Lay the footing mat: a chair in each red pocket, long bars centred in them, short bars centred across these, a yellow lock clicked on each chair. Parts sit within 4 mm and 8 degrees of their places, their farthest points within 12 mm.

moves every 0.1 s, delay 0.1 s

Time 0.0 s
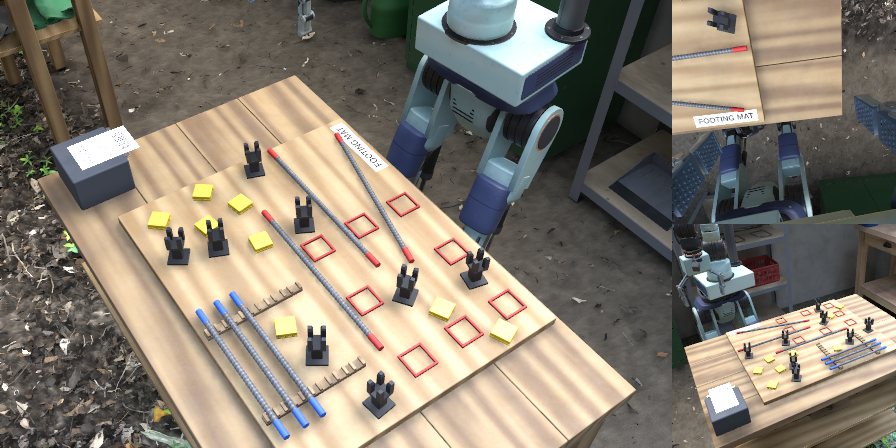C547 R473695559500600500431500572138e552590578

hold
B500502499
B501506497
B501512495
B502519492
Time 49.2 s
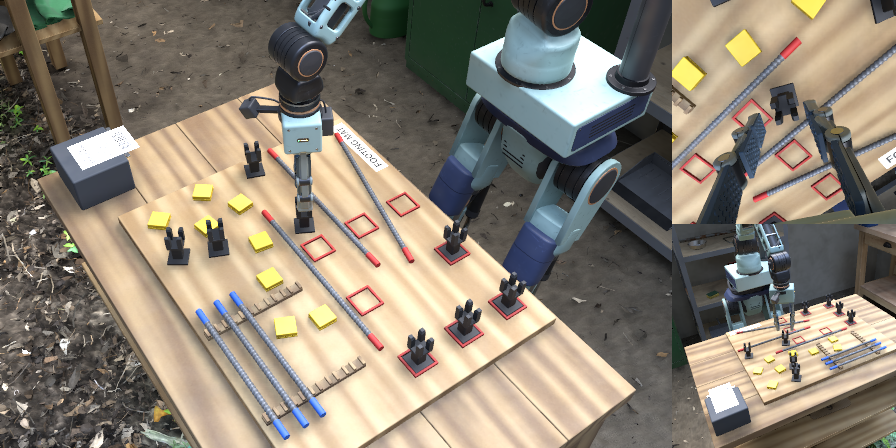C547 R487732484500600500487500599047e543608524

hold
R500500500
R500502500
R499513500
R499524501
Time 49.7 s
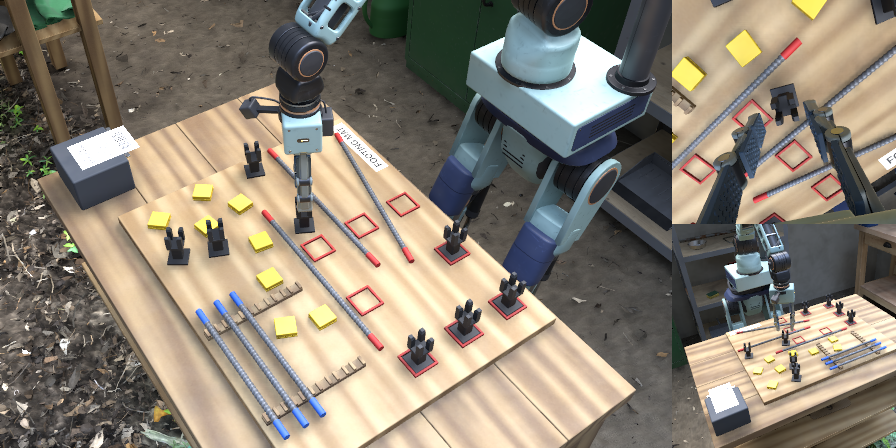C547 R487733483500600500487500599047e543608524

R499526501
R500520501
R501510500
hold
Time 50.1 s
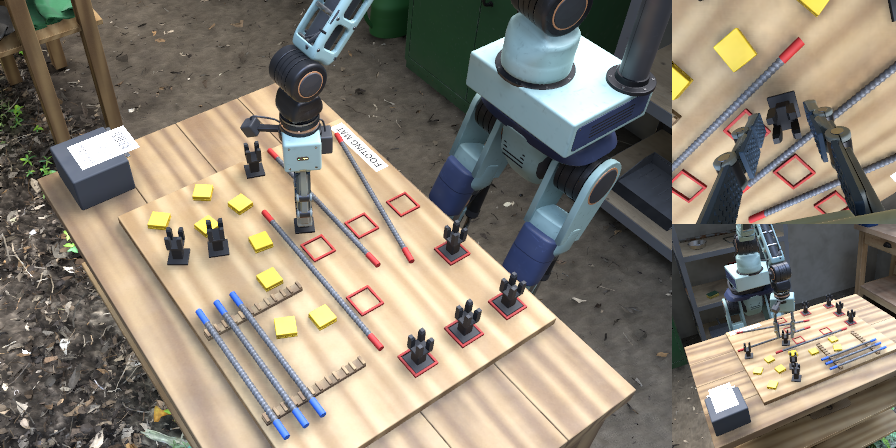C547 R487743484500600500487500599047e539612522

R500500500
R500500500500500500460
R500500500500500500460
R500500500500500500460
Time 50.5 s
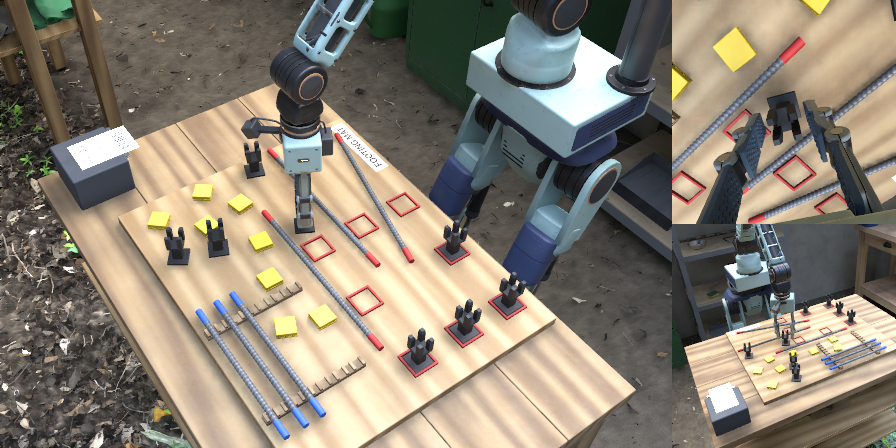C547 R487743484500600500487500599043e539613522

R500500500500500500462
hold
hold
hold
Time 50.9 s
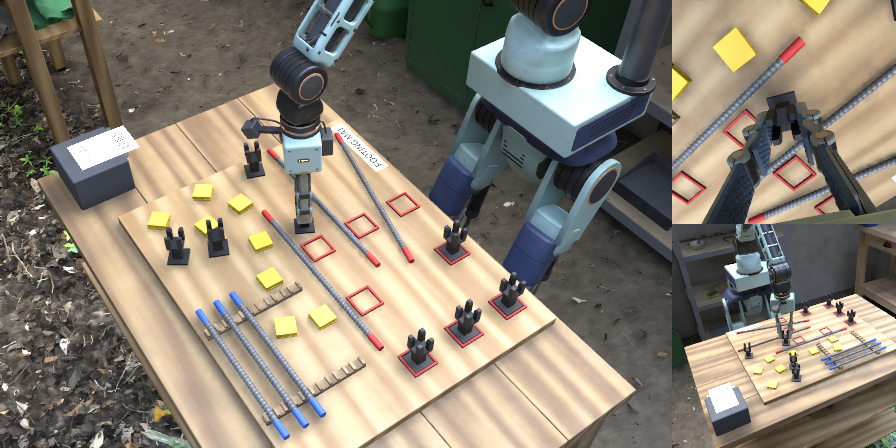C547 R487743484500600500487500599027e539613521

R500499500
R500497500
R501492501
R505488502500499500500
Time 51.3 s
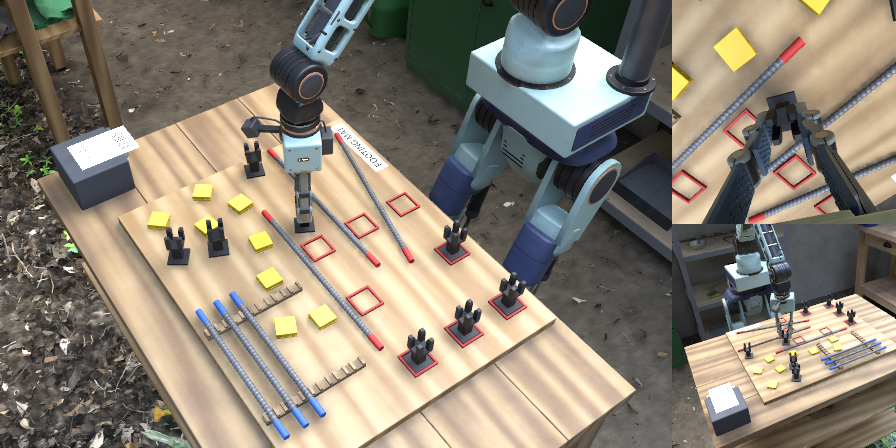C547 R487742484500600500487500599027e539612522

R518485505500496500500
R533484509500492500500
R545488513500487500500
R550495515500483499500
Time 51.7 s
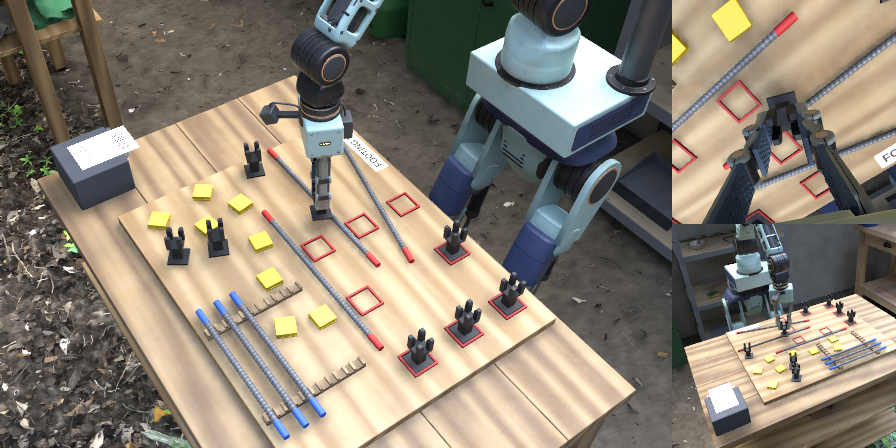C547 R497736487499600500478500598027e546606525

R551500515500482499500
R550502514501482499500
R545502513501484499500
R537502511500487499500
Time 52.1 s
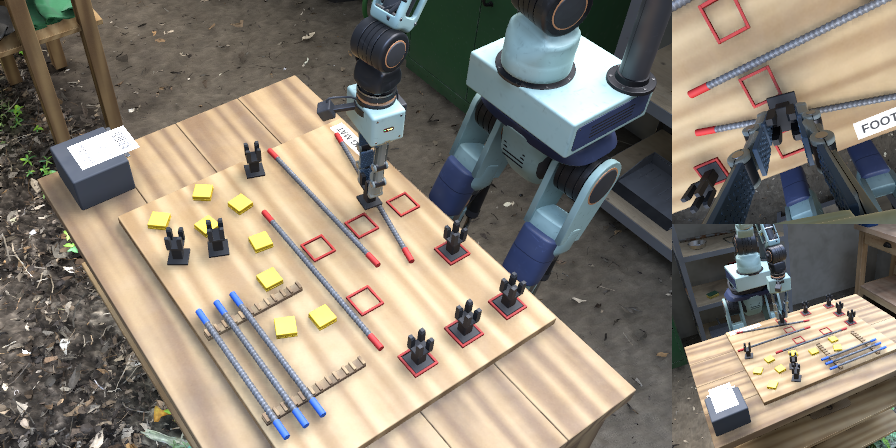C547 R519735494499600500453500588027e558597531

R530502509500491499500
R523501507500494499500
R515501504
R509500502500499499500
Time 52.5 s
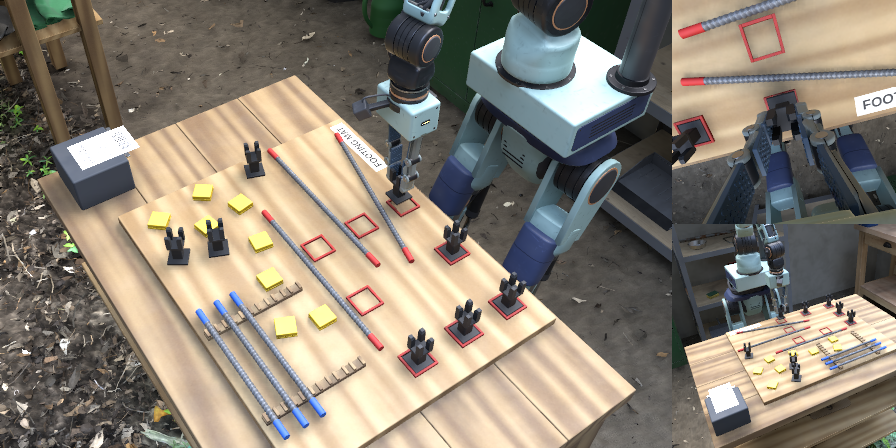C547 R531736498500600499442500582027e565594534

R505500501
hold
hold
hold
R499507500500499500500
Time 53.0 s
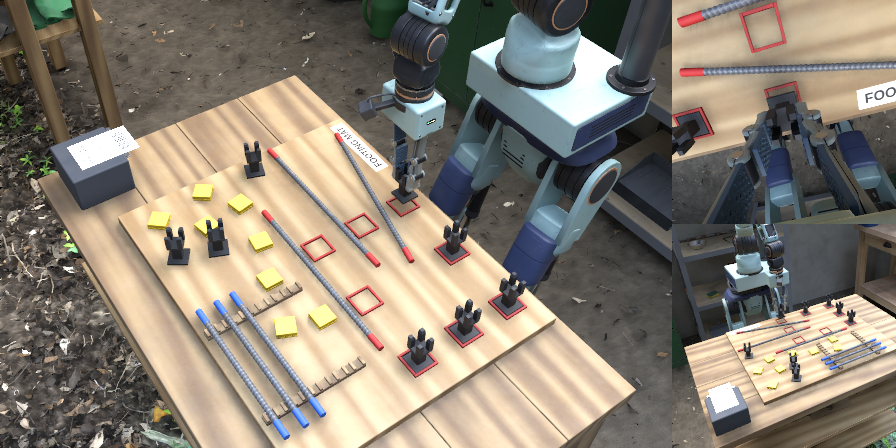C547 R533736498500600500442501582027e566594535

R499513500
R500513500
R501511500
R500508500
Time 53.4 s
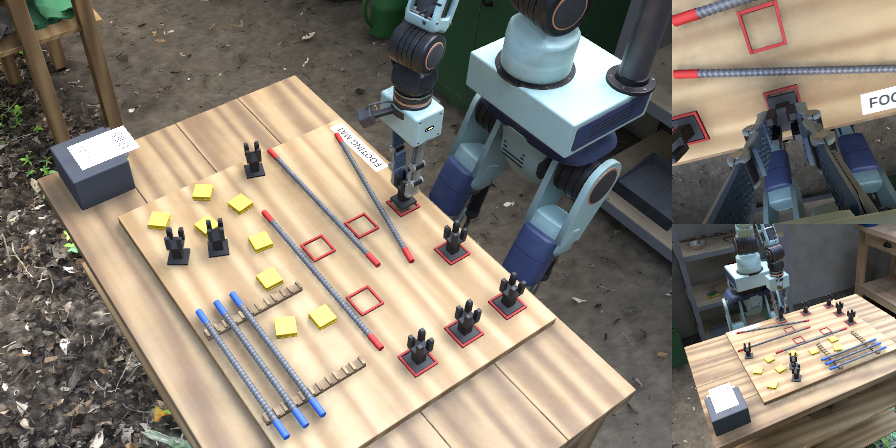C547 R532740498501600500441501581027e563595532

R500506500
hold
R500505500
hold
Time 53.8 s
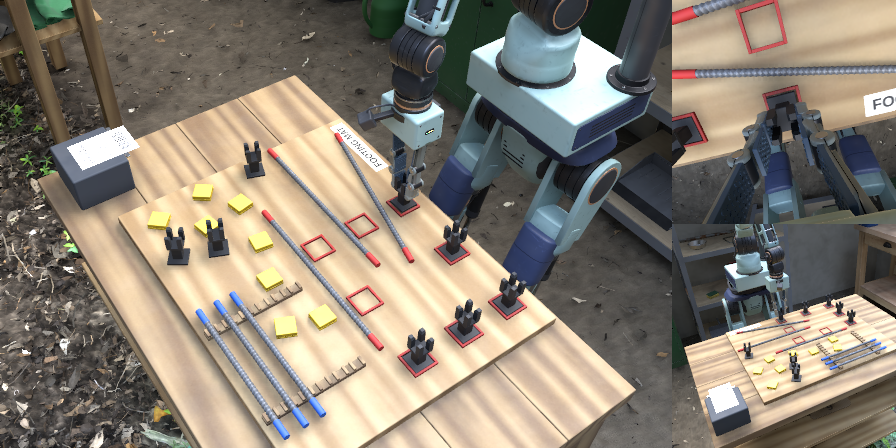C547 R532742498501600499441501581027e562596532

hold
R500501500
R500498500502500501500
R500497500
R500498500502500501500
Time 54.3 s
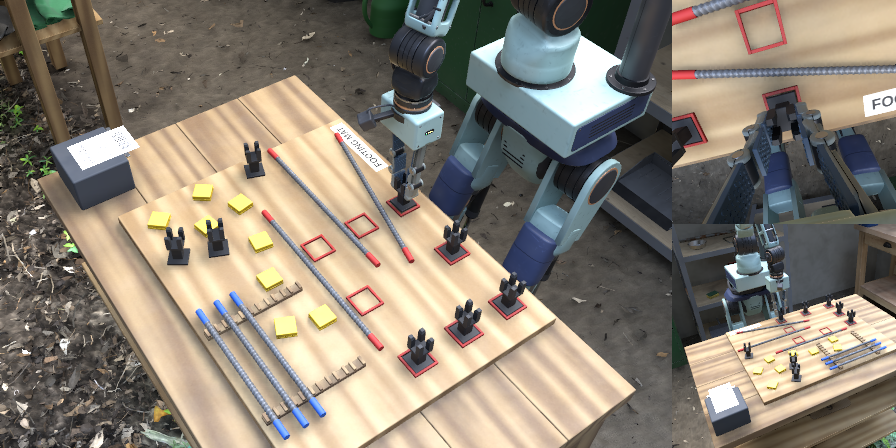C547 R532742498500600500441500581027e562596531

R499502500
R499505499
R500505500
R500504500
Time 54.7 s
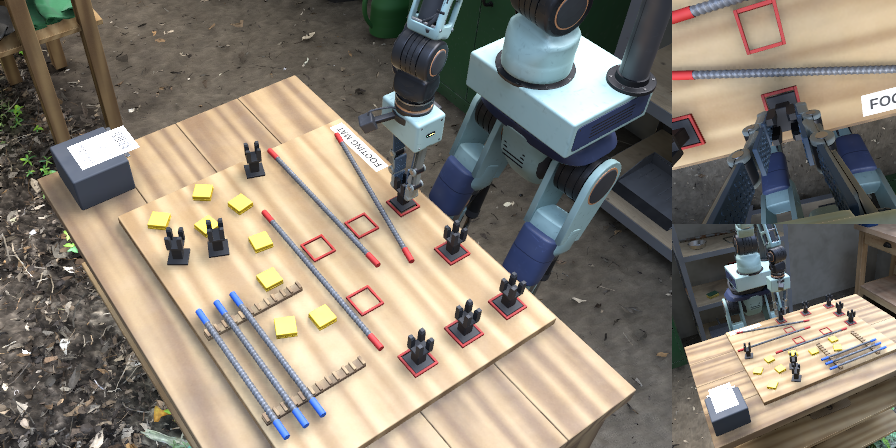C547 R532742498499600502441498581027e562596530

hold
hold
R500501500500500500517
hold
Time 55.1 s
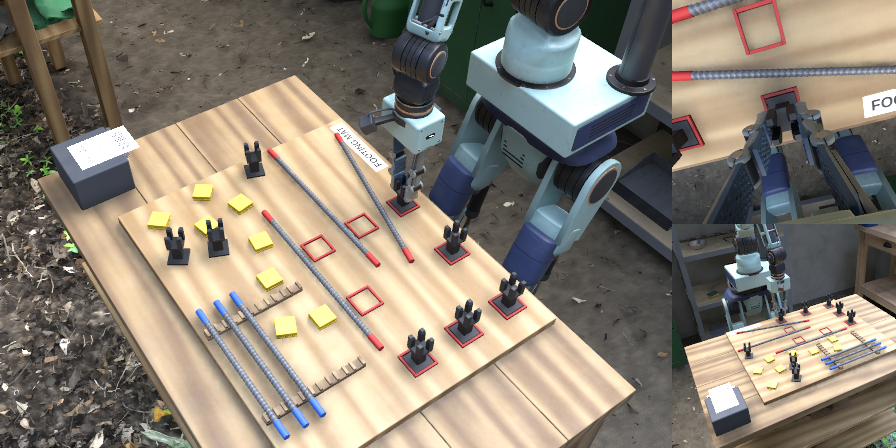C547 R532743498499600502441498581027e562596530

hold
hold
hold
hold
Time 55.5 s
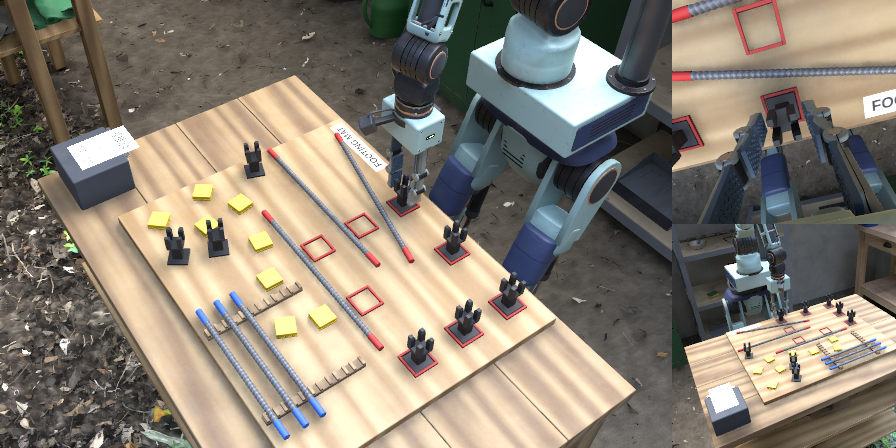C547 R532743498499600502441498581044e562597529

R500497500
R500491500
R499481500
R497470501
R492468503500501500500
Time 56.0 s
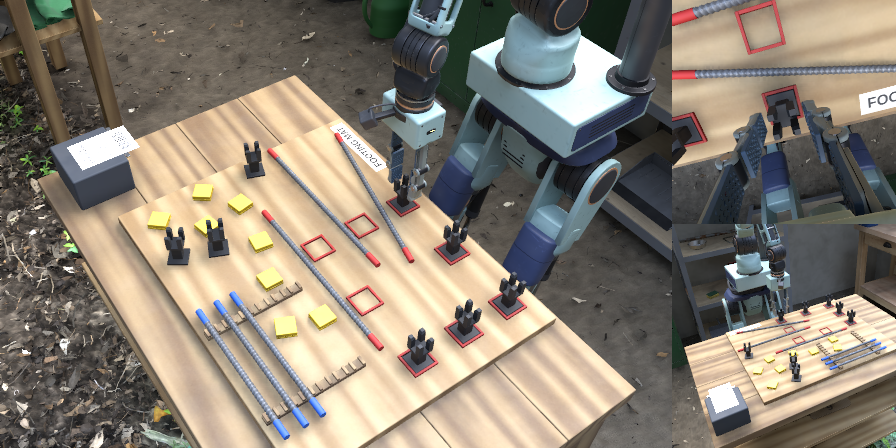C547 R532739498499600502441498581044e565595532

R486474505500502500500
R476485508500504499500
R464496511500506499500
R455503514500507499500
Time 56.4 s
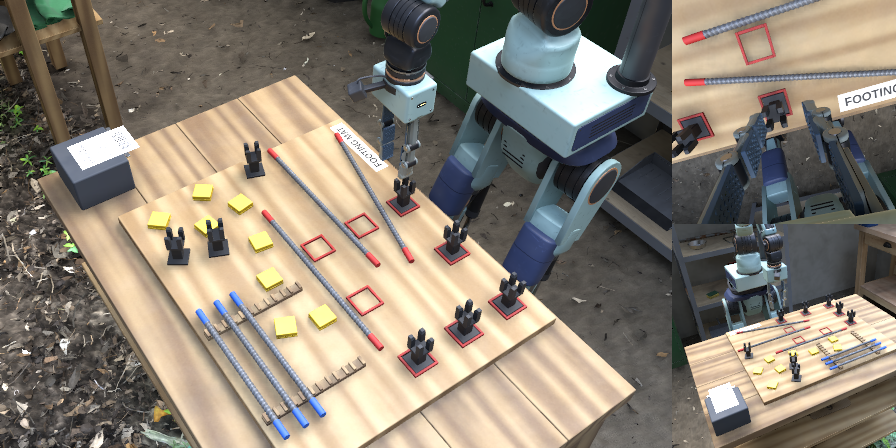C547 R526727500499600501444498583044e571592538

R451505515500507500500e469511502
R451504516500507501503
R451504516500508501500
R451504516500508501500
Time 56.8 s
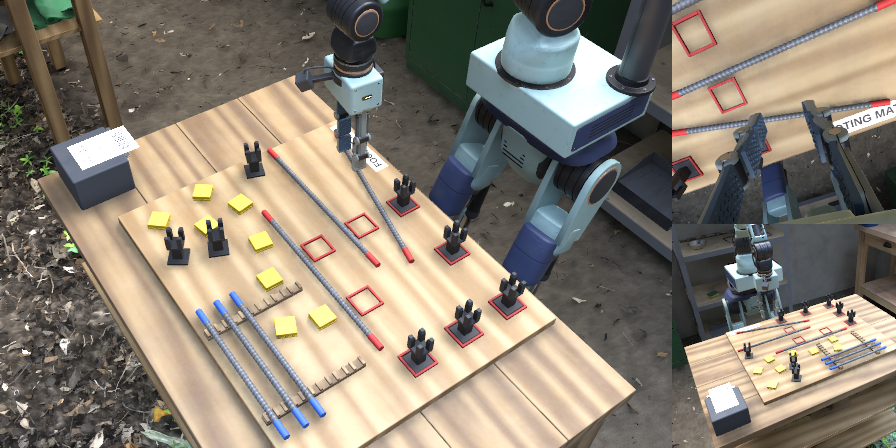C547 R505729506500600501453499588047e558596538

R450504516499508501500
R452503516499507501500
R453503515500507500500
R457503514500506501500
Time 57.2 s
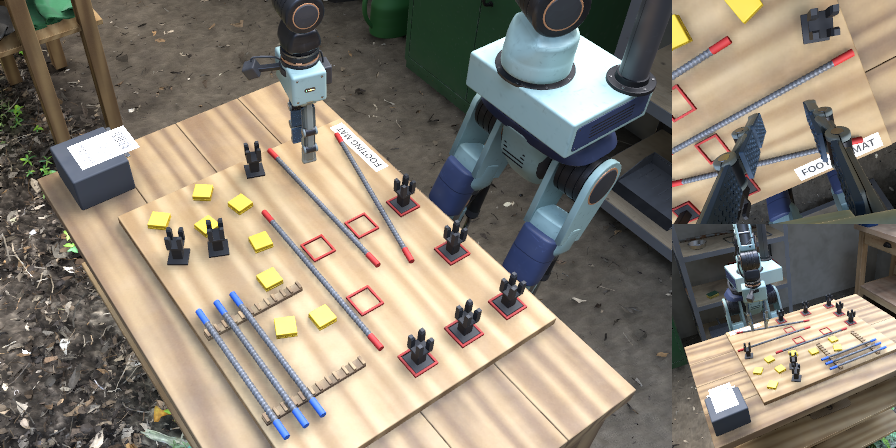C547 R484730512501600500464500593047e545603539

R463503512500505501500
R470502510500504501500
R476502507500503501500
R483501505
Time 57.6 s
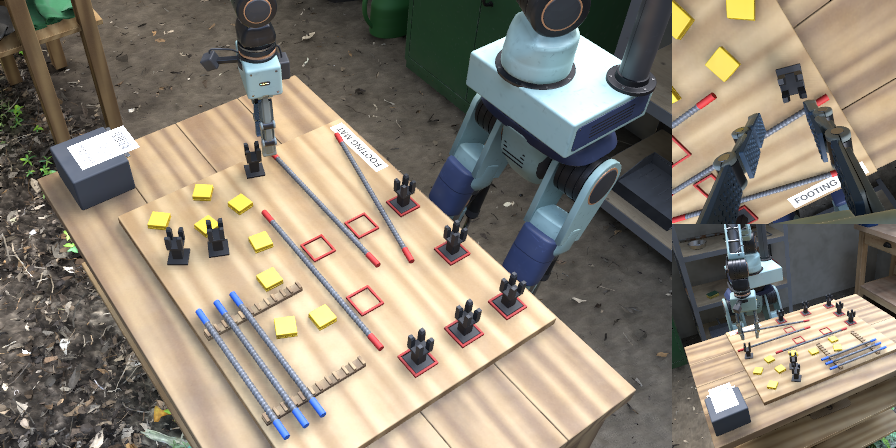C547 R467732518501600500471500596047e535611540

R489501503
R494500502
hold
R500500500
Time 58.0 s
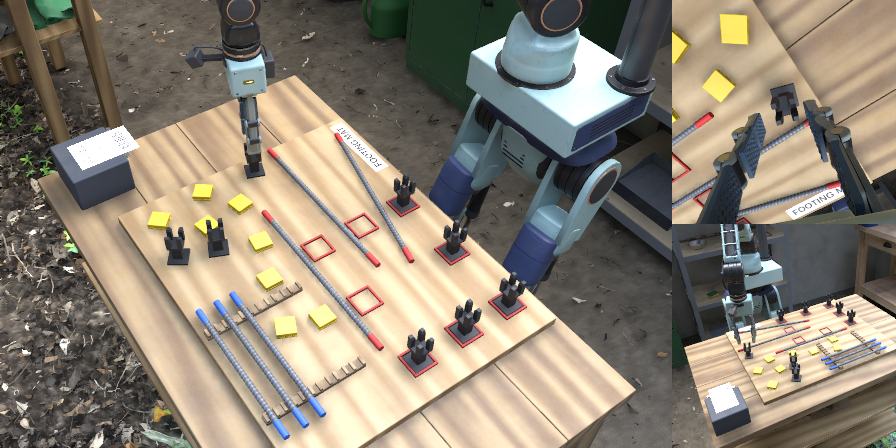C547 R461732519500600500473500596047e532614540

hold
hold
hold
R500513500
R500526500
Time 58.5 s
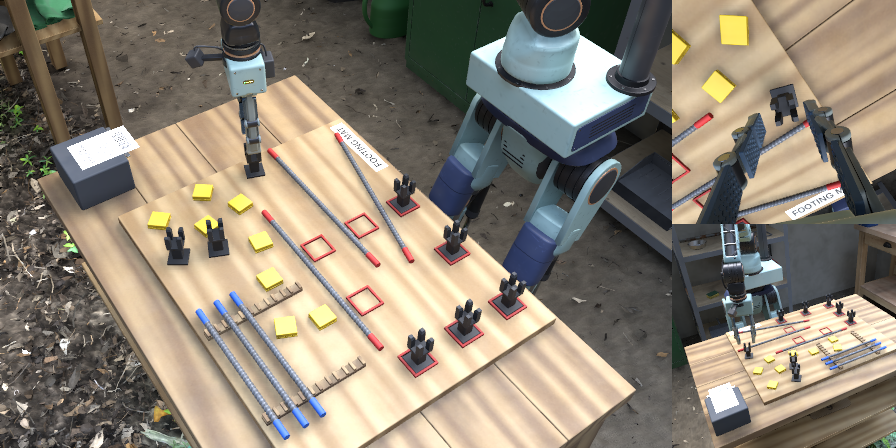C547 R461732519500600500473500596047e532614540

R500527500
R500520500
R500510500
hold
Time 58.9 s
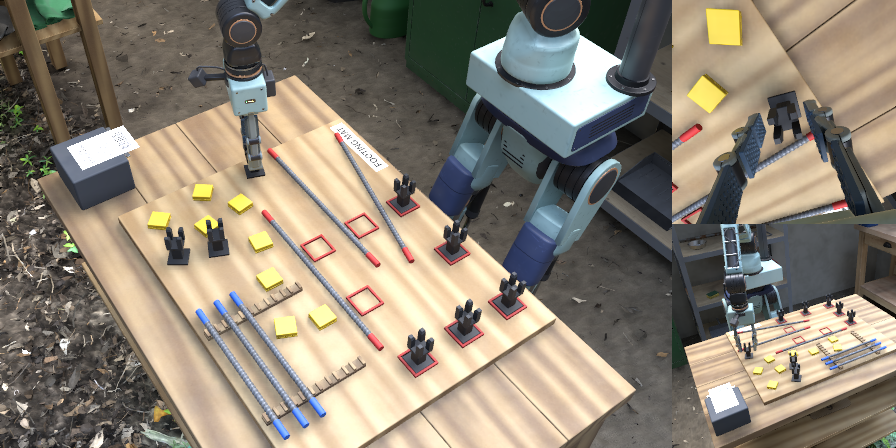C547 R461743519500600500473500596047e528618539

hold
R499499500500500500460
R499500500500500500460
R500500500500500500460
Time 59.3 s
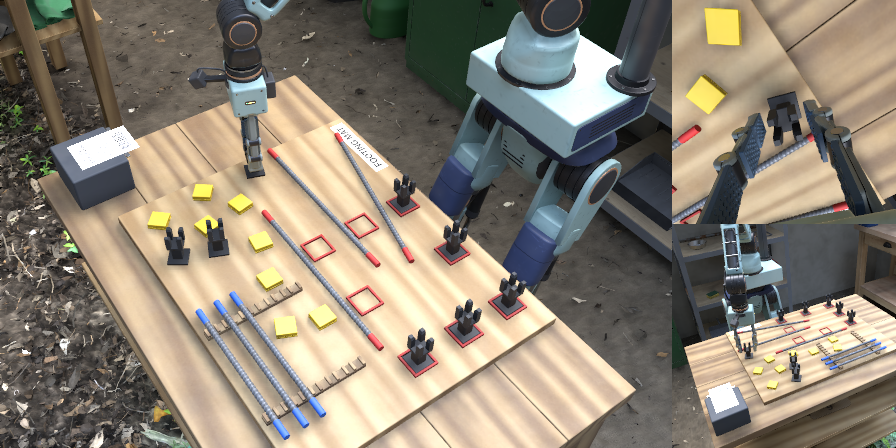C547 R461743519500600500473500596044e527618539

R500500500500500500461
R500500500
hold
hold
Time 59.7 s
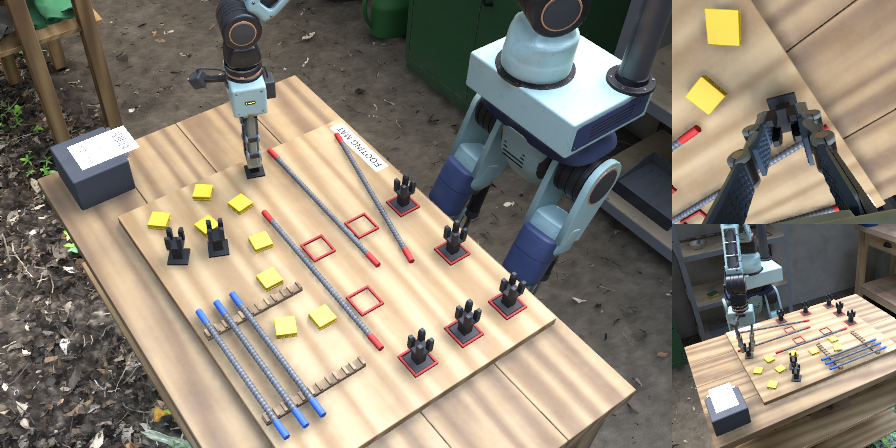C547 R461743519500600500473500596027e527618539

R500499500
R500497500
R501494500
R504491497
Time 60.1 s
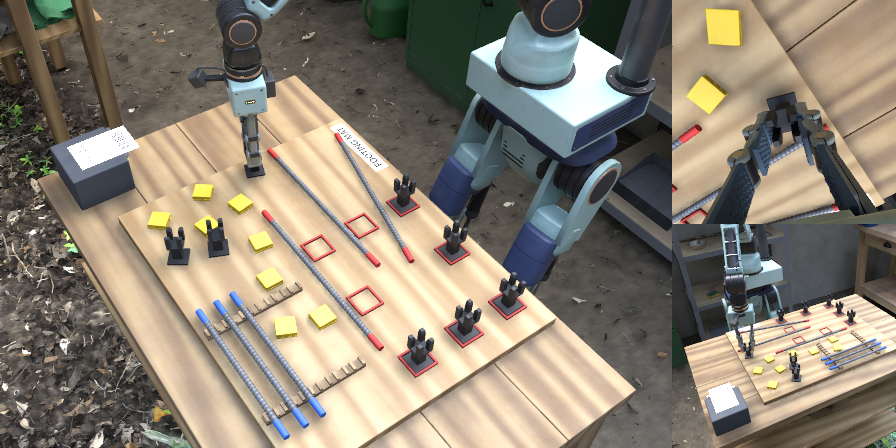C547 R461742519500600500473500596027e528618539

R515489490500498500500
R527489481500496500500
R535491475500494500500
R538493472500492499500
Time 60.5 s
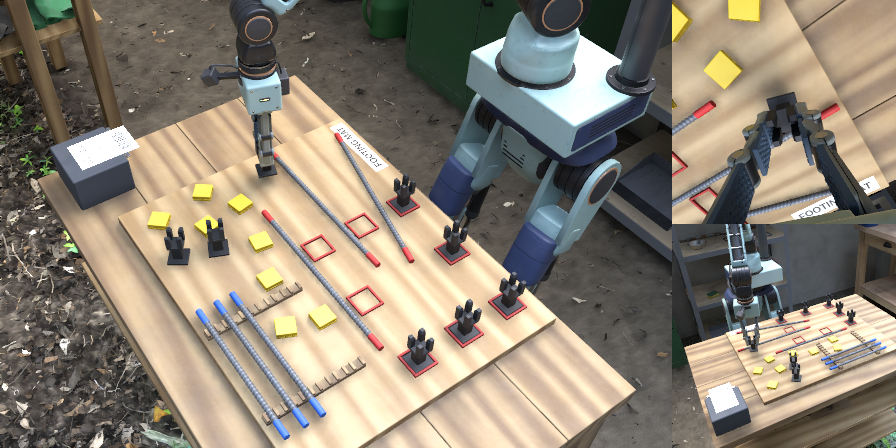C547 R469738514499600500469500595027e533613538

R540495472500491499500
R541496472500491499500
R541496471500491499500
R541496470500491500500
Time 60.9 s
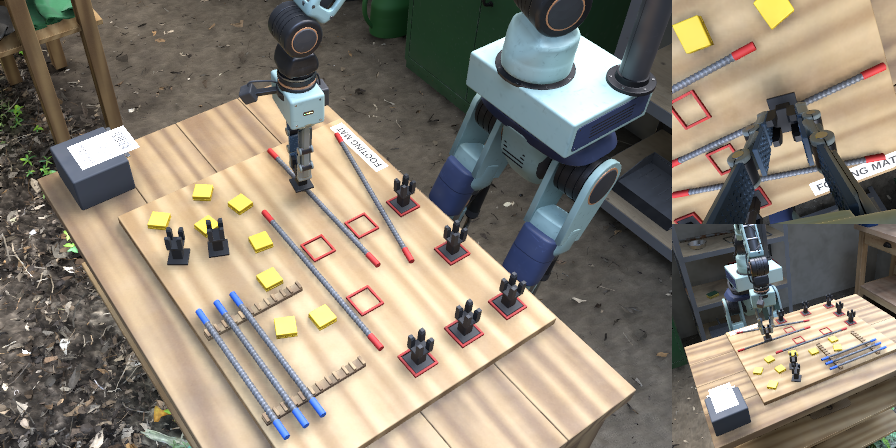C547 R487736502500600500457500590027e542606534

R539497473500491500500
R535497475500492499500
R531499478500494499500
R526500481500495499500
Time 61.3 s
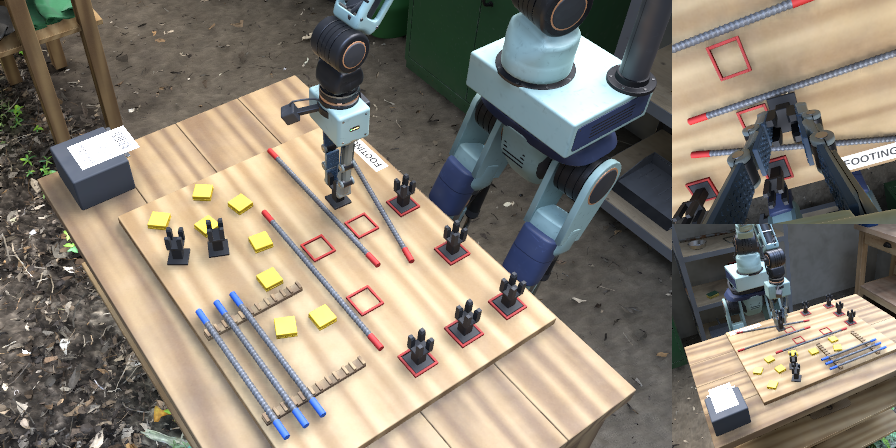C547 R504734490500600500446500584027e551602530

R521502485499497499500
R516503488499498500500
R510504493500499500500
R505504496
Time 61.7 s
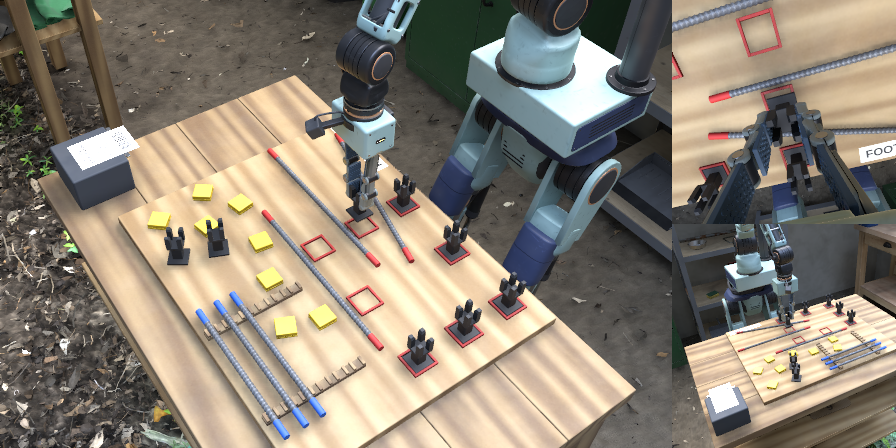C547 R512735485500600500442500581027e554600527

hold
hold
hold
R500508500e493503500
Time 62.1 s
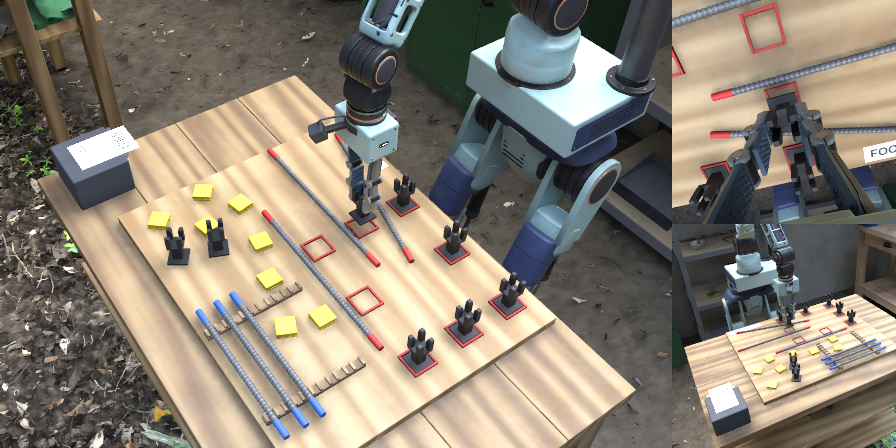C547 R513736484500600500442500581027e554601526

R499515500
R499515500
R500511499
R501508500
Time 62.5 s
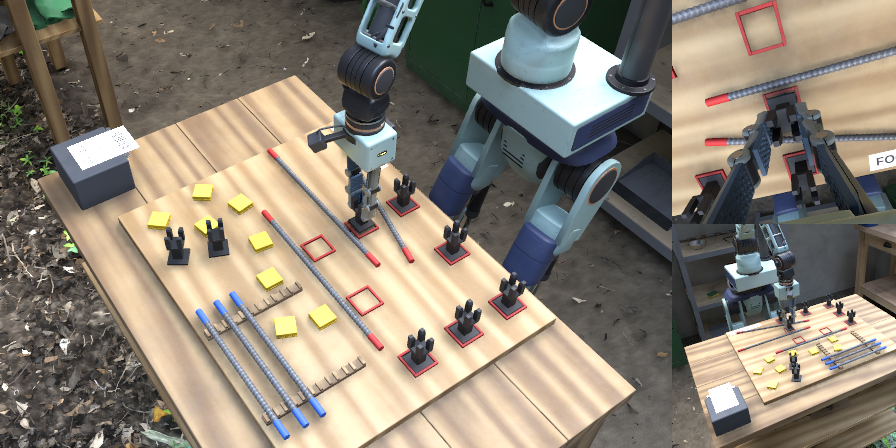C547 R513741484500600500442500581027e551603525

R500506501
hold
R500502500
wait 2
R500502500500500500517
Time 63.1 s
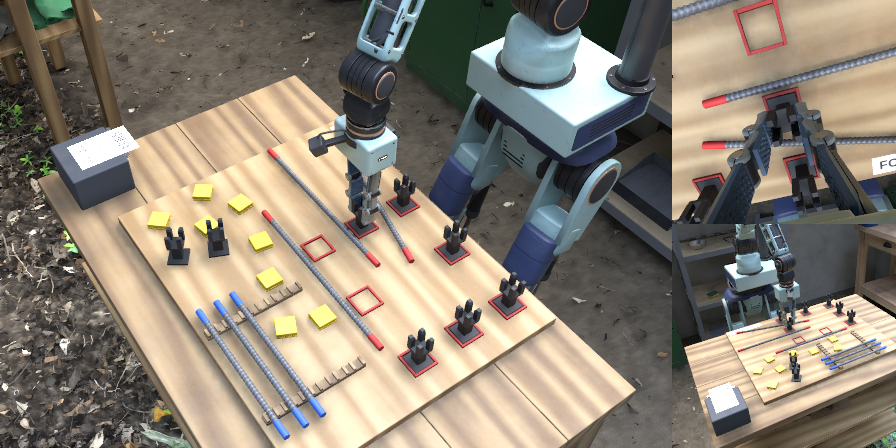C547 R513743484500600500442500581027e550604524

hold
hold
hold
hold
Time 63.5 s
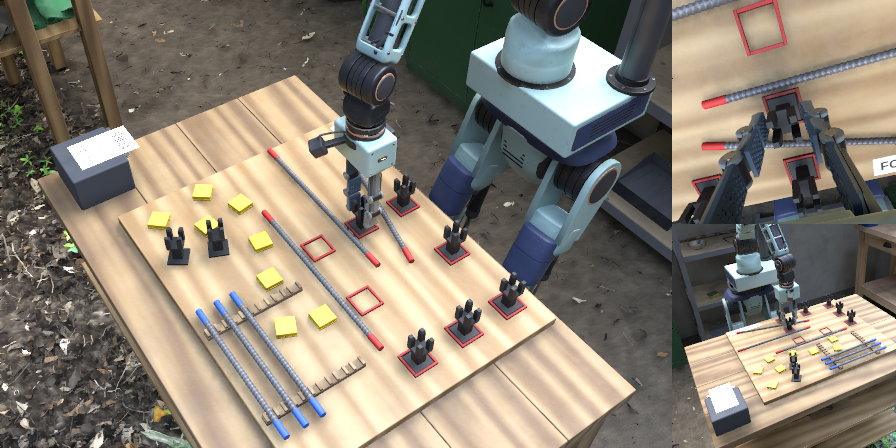C547 R513744484500600500442500581045e549604524

hold
R500496500
R499489500
R496478500
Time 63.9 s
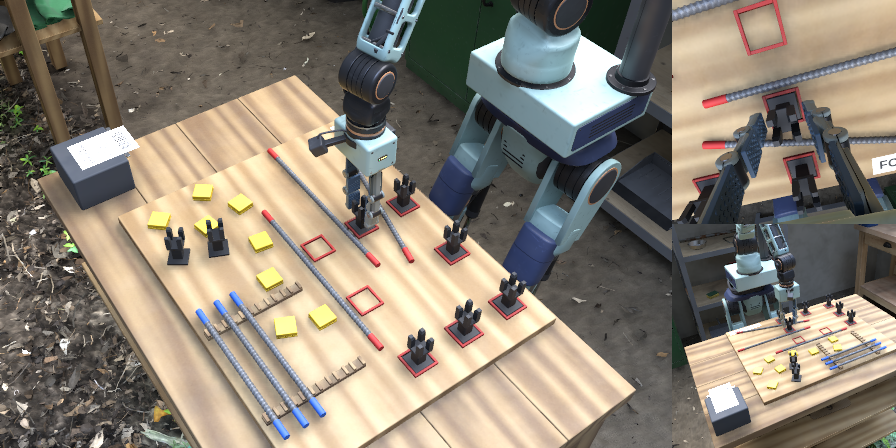C547 R513742484500600500442500581044e550604524

R490466498500501500500
R479466495500503500500
R466479492500507500500
R453492490500510500500
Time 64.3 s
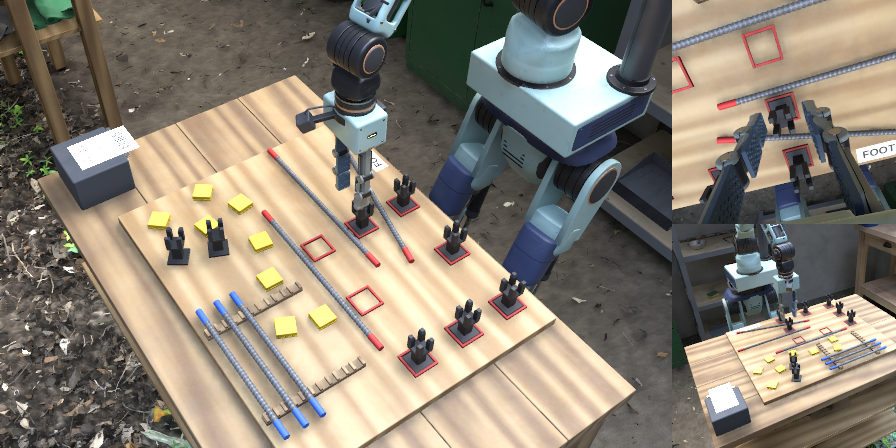C547 R506729482500600500445500583044e554600528

R448501489500511499500
R445504489500511500503
R445505488500511501500
R447504488500511501500
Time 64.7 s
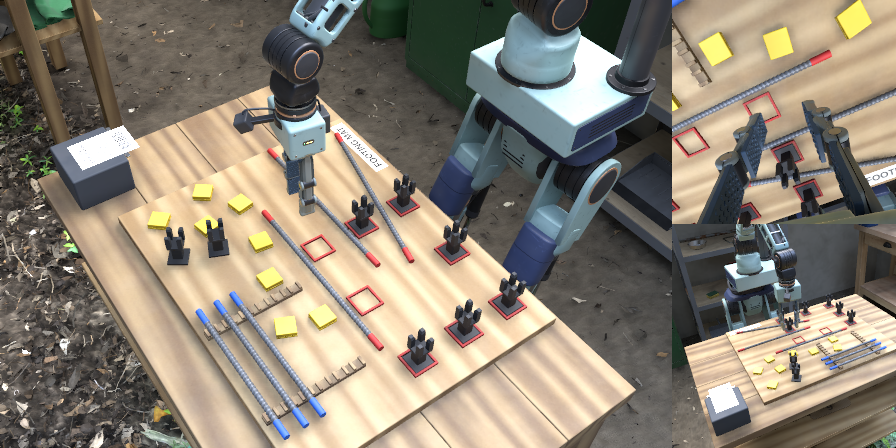C547 R484729477501600500459500591047e542609523

R449504488500511501500
R451505489499510501500
R457504490499508501500
R464502493500507501500
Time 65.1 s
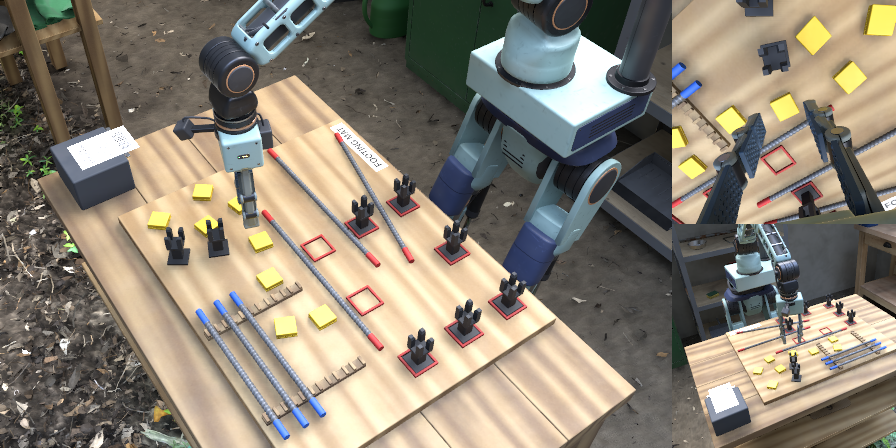C547 R462731472501600500474501597047e530624517

R472502494500505501500
R480502495
R487501496
R493500498
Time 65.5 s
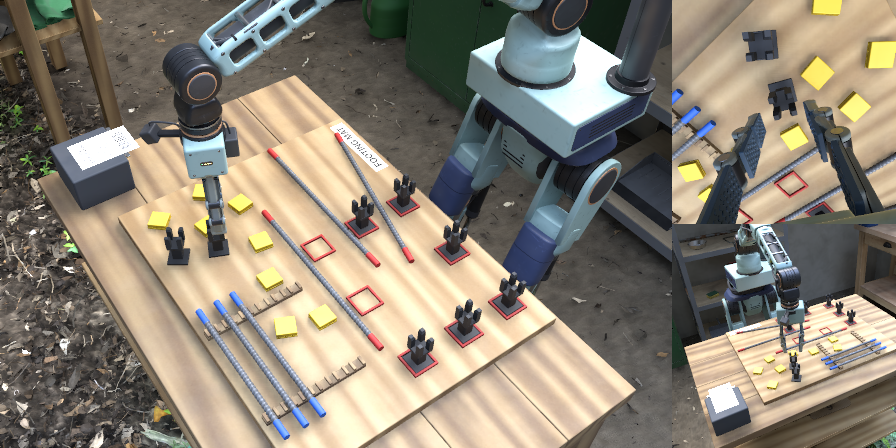C547 R451732469501600500480500598047e523637514

R497500499
hold
hold
R500513501
R499525501
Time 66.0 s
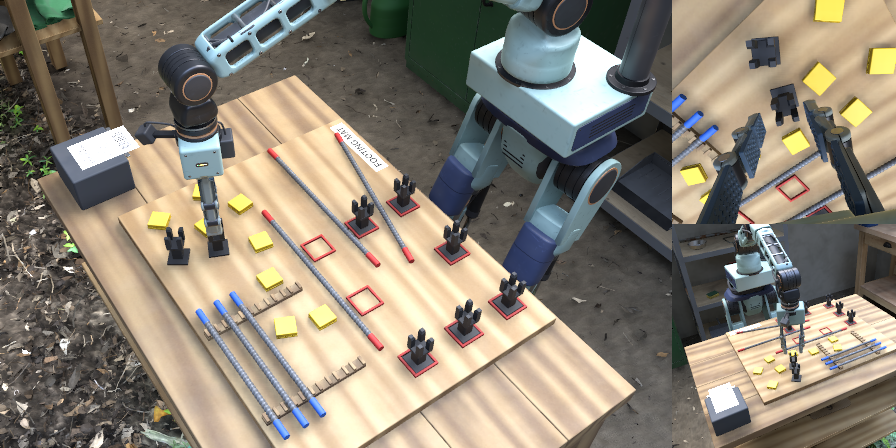C547 R450732469501600500480500598047e522639513

R499527501
R499519500
R501510500
hold
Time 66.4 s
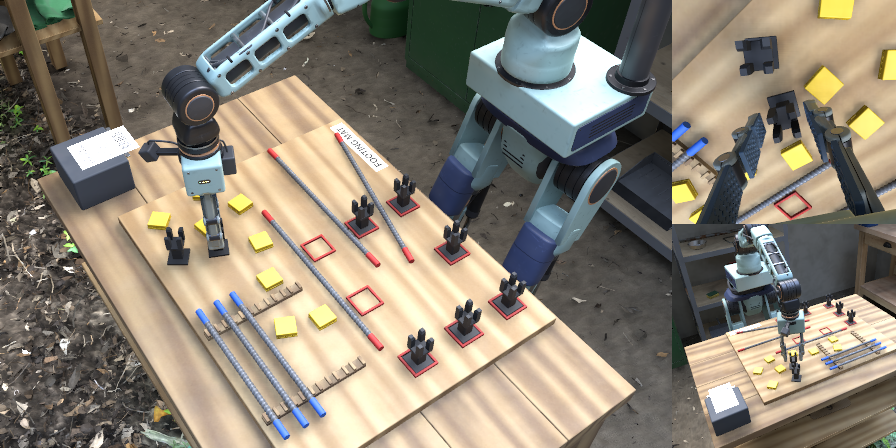C547 R450742469501600500480500598047e520643512

R500500500
R500500500500500500460
R500500500500500500460
R500500500500500500460
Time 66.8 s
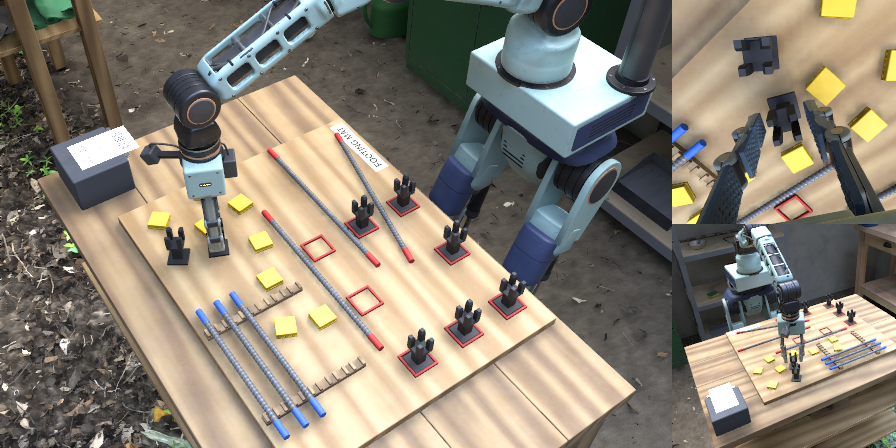C547 R450743469501600500480500598045e520643512

R500500500500500500465
R500500500
hold
hold
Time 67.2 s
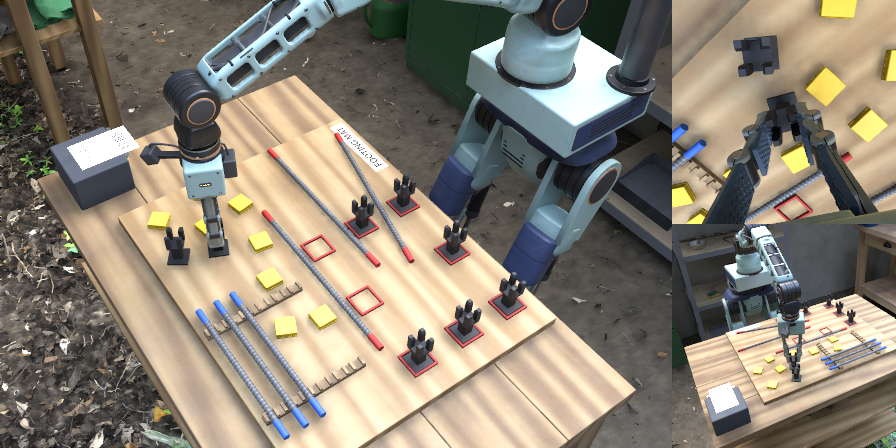C547 R450743469501600500480500598027e520643512

R500499500
R500497500
R501493500
R504489500500499500500
